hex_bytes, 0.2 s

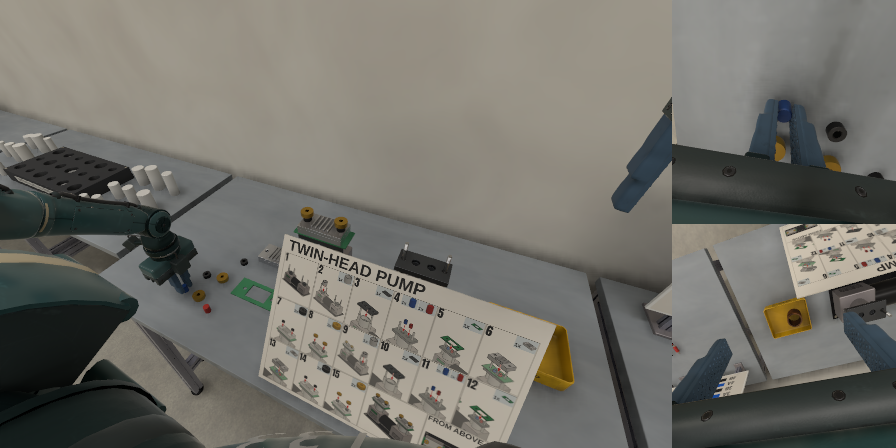R 294 135 170, 0 100 0, -88 0 48, 110. L -385 590 460, 0 100 0, 43 1 90, 13. Base. Head 29 40. Camera 612, 0 64 76, 100 0 0

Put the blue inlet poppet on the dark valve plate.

8008008008008008000007FE7FC78F800800800FFF800800800800800
